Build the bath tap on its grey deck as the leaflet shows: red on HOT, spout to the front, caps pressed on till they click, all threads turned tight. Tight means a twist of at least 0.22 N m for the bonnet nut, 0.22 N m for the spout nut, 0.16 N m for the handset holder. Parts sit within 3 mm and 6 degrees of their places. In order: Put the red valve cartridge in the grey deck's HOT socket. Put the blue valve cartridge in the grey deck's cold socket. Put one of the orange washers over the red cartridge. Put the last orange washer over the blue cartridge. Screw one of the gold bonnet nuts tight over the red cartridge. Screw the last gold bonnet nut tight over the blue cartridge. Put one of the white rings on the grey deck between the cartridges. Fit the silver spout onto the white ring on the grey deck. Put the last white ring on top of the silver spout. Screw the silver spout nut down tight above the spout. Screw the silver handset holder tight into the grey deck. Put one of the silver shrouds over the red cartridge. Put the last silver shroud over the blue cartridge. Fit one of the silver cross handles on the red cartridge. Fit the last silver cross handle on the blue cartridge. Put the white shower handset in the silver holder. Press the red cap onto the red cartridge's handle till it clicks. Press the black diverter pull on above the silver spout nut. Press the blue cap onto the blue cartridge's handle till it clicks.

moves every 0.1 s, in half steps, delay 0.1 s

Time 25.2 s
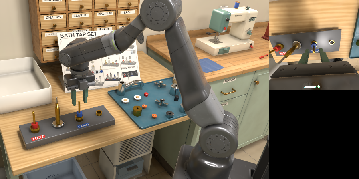C531 R460657483500600500586500551036e527547442

R597482528
R603504529
R605516530
R605522528
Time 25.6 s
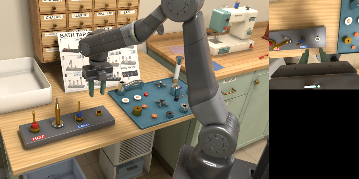C531 R480651488499600500586500551036e540540442

R605524528
R603526529
R603526529
R603526526
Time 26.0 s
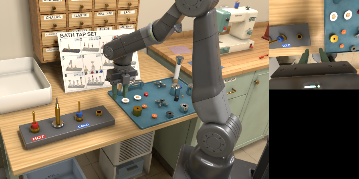C531 R503657495499600500586501551036e550536444

R603528526
R602528528
R599530529
R594534525
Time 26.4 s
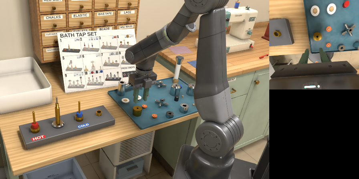C531 R525663501499600500586501551036e556535448

R571534520
R547530513
R523518506
hold
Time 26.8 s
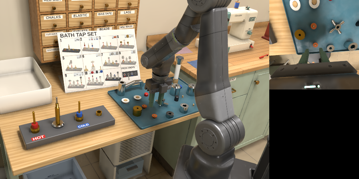C531 R541671506499600500586501551036e559537455

hold
hold
hold
hold
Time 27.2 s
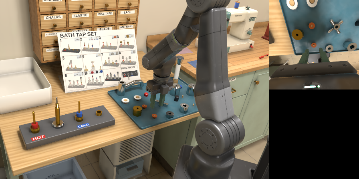C531 R542671506500600500586500551036e559537456

hold
R498500499
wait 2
R499498497
hold
R499510497
R501528498
R501544498
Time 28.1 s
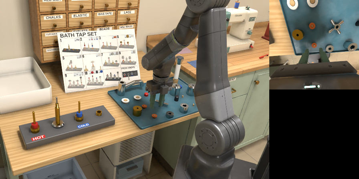C531 R542672506500600500586500551036e558537456

R500550500
R499548497
R501536498
R501520498
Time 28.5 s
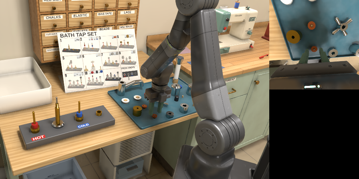C531 R541683506500600500586500551036e552542464

R501508498
hold
hold
R499498497500498500463
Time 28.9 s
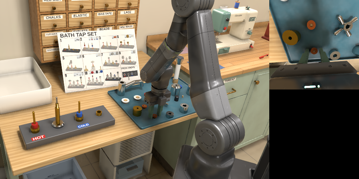C531 R542686506500600500586500551036e550544466

hold
R500498500500500500500
hold
hold
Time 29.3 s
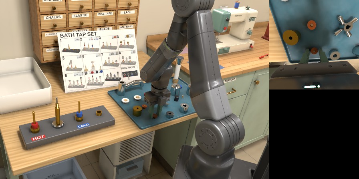C531 R541686506500600500586500552033e550544466

hold
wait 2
R498472496
R492444494
R471428485
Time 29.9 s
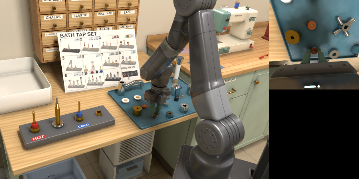C531 R541681506500600500586500552024e552542465

R450424478
R430432472
R419444467
R411456464
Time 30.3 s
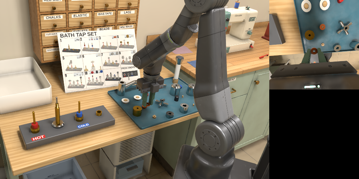C531 R529666501500600500586500552024e556536451

R407462463
R405468462
R405472462
R405474462
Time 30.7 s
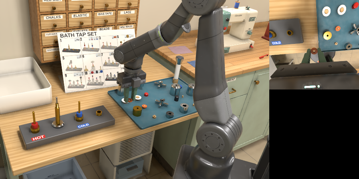C531 R508658493500600500586499552024e553535444

R405474462
R406474460
R406474460
R407474463
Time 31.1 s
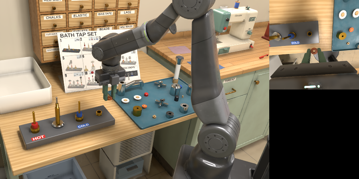C531 R487652485500600500586500552024e546537440

R407474463
R407474463
R407474463
R407474463
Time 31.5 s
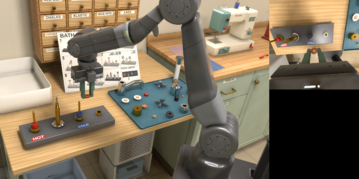C531 R466647477500600500586500552024e536540438

R407472463
R406476460
R406480460
R405490462
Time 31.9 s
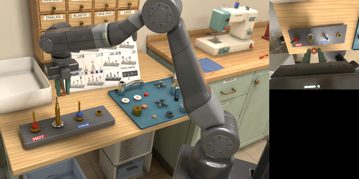C531 R447642469500600500586500552024e525546435

R407502463
R416528467
R431552473
R461556483
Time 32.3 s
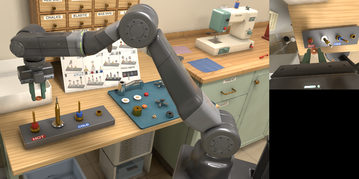C531 R425645461501600500586499552024e510557433

R486546493
R498526499
hold
hold
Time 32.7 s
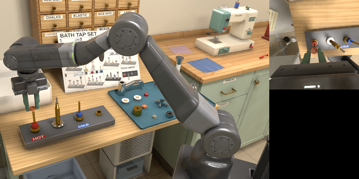C531 R421654459500600500586500552024e504564432

hold
hold
hold
R504498501
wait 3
R502512501
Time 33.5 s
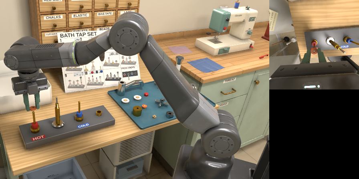C531 R421654459500600500586500552024e504563432

R502526501
R503538499
R503544499
R503550499
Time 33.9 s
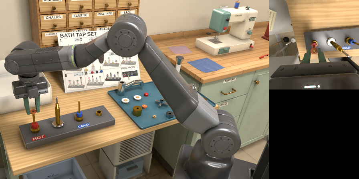C531 R421659459500600500586500552024e503565432

R502550501
R502540501
R503524499
R503508499
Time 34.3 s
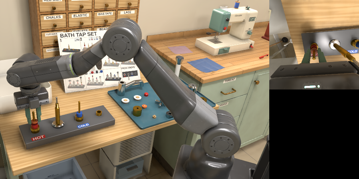C531 R421670459500600500586500552024e500569433

hold
hold
R502498501500500500514
hold
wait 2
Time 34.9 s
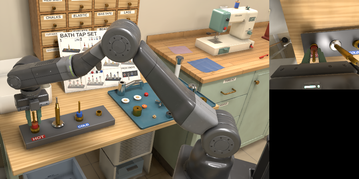C531 R421671459500600500586500552024e499569433

hold
hold
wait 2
R503472499
R503442499
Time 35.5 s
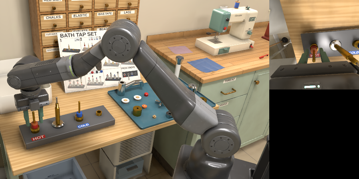C531 R421671459500600500586500552038e499569433

R504414501
R509402504
R518396510
R528400516500502500500
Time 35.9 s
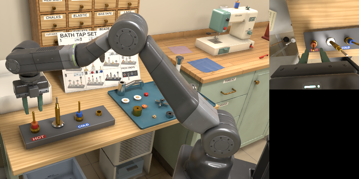C531 R422654460500600500586500552038e505563432

R545412526
R562428537500504500500
R578456546
R589482551499504497500
